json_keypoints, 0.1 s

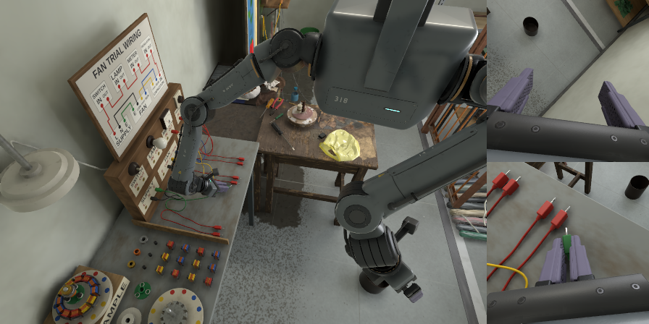R 158 -460 24, -58 41 -71, 57 82 0, 12. L 457 153 387, -22 48 -85, 67 71 22, 94. Camera 771 -65 1040, -59 -28 -76, -39 92 -4
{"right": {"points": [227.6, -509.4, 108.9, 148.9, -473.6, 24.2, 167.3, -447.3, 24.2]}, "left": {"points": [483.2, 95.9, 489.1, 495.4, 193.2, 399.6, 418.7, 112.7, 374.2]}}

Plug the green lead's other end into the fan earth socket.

{"right": {"points": [229.7, -510.2, 136.0, 155.3, -473.0, 48.9, 165.8, -456.0, 49.4]}, "left": {"points": [483.3, 95.4, 489.2, 495.3, 192.7, 399.5, 418.8, 112.1, 374.3]}}
